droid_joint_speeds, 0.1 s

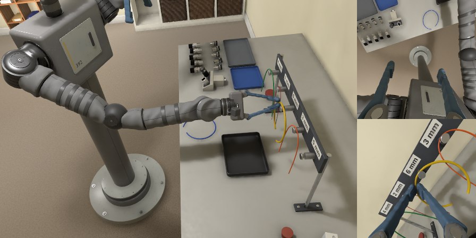R joints 56 -7 -37 44 6 -7 -108, 870 92 1039, 88 47 0, 31 -59 -75, 3. L joints 131 42 -79 118 -94 135 -143, 303 154 1275, 0 0 -100, 2 -100 0, 124. Camera 969 -689 1752, -39 58 -71, 88 46 -11

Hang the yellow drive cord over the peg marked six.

[0.00, 0.00, 0.00, 0.00, 0.00, 0.00, 0.00, 1.00, 0.00, 0.00, 0.00, 0.00, 0.00, 0.00, 0.00, 0.00]
